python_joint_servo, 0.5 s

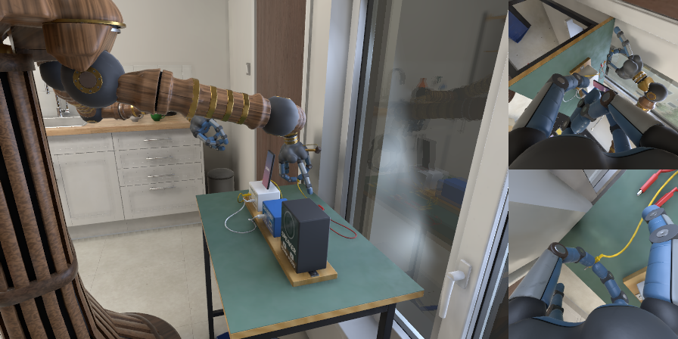R joints 24 77 -95 71 68 -75 -110, 855 -107 867, 21 -4 -98, -92 32 -21, 2, tips 0 -10 163, 116 0 177, 0 12 162, -116 0 177. L joints 76 65 -96 121 84 -47 -133, 650 164 1005, 38 -71 -60, 92 28 27, 0, tips 0 -33 117, 23 0 179, 0 5 155, -22 0 179. Torso joints 351. Base. Camera -67 -1021 1369, 57 75 -33, 80 -60 0
right.servo_j([0.412, 1.339, -1.667, 1.243, 1.185, -1.304, -1.912])
right.gripper.move(0.002)
right.move_thumb(0.000, -0.010, 0.163)
right.move_index(0.116, 0.000, 0.177)
right.move_middle(0.000, 0.012, 0.162)
right.move_ring(-0.116, 0.000, 0.177)
left.servo_j([1.329, 1.136, -1.673, 2.116, 1.463, -0.823, -2.313])
left.gripper.move(0.000)
left.move_thumb(0.000, -0.033, 0.117)
left.move_index(0.023, 0.000, 0.179)
left.move_middle(0.000, 0.005, 0.155)
left.move_ring(-0.022, 0.000, 0.179)
torso.move(0.351)
base.move(0.000, 0.000, 0.000)

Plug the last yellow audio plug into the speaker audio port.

right.servo_j([0.618, 1.448, -1.560, 1.594, 1.255, -1.351, -1.816])
right.gripper.move(0.000)
right.move_thumb(0.000, -0.004, 0.159)
right.move_index(0.116, 0.000, 0.176)
right.move_middle(0.000, 0.001, 0.155)
left.servo_j([1.309, 1.106, -1.715, 2.322, 1.197, -0.849, -2.015])
left.move_thumb(0.000, -0.034, 0.121)
left.move_middle(0.000, 0.009, 0.153)
left.move_ring(-0.022, 0.000, 0.178)
